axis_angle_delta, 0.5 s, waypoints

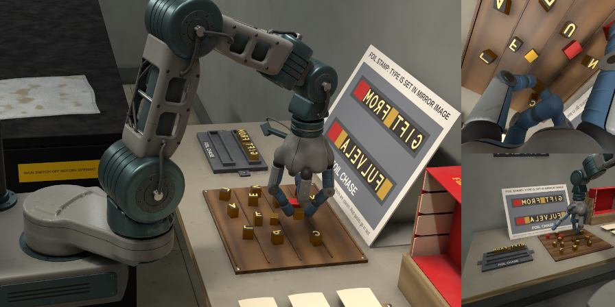R 500 -31 50, 0 0 -100, 97 -25 0, 16, tips 0 -17 158, 125 0 137, 0 18 158, 24 0 98. Base. Camera -18 -1222 758, 27 87 -42, 96 -28 5

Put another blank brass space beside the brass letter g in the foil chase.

position: -1.6 10.4 0.8; rotation: -0.01 -0.02 1.00 4.2; gripper: 0.1; thumb: 0.0 0.5 -0.2; index: 0.1 0.0 -0.1; middle: 0.0 -0.8 -0.4; ring: 0.0 0.0 0.0
